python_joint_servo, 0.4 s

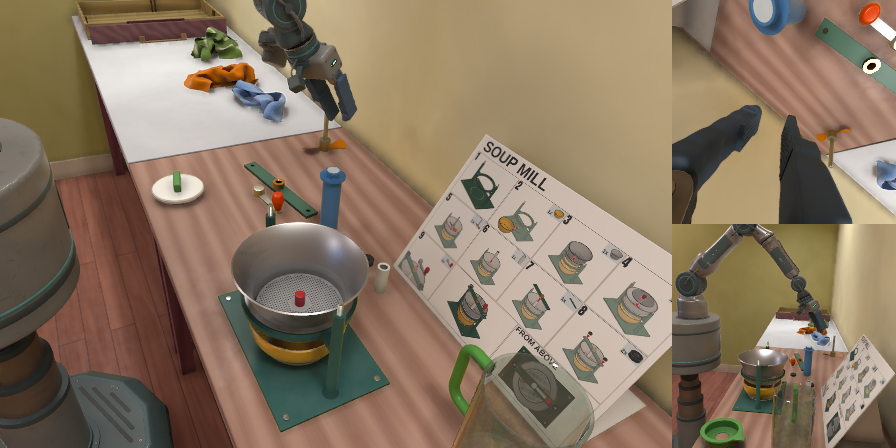R joints 26 38 103 1 10 -29, 636 -298 995, 44 -22 -87, 2 97 -23, 30. Torso joints 256. Camera -125 -855 1413, 66 45 -60, 61 -79 8
arm.servo_j([0.458, 0.665, 1.789, 0.016, 0.170, -0.506])
arm.gripper.move(0.030)
torso.move(0.256)

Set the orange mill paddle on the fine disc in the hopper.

arm.servo_j([0.324, 0.750, 1.671, 0.010, 0.157, -0.292])
